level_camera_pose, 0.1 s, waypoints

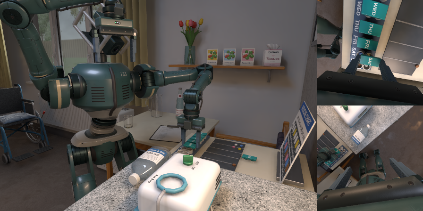R -139 3 693, 0 100 0, -83 0 -55, 110. L 140 369 849, 1 100 -1, 86 -1 -51, 55. Base. Camera 1287, 0 23 97, 100 0 0
R465501423500600500417500445110 L535592462501600499586499449055 B500500500

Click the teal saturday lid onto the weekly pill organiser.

R465500423 L532593464500600500586500450044 B499500500
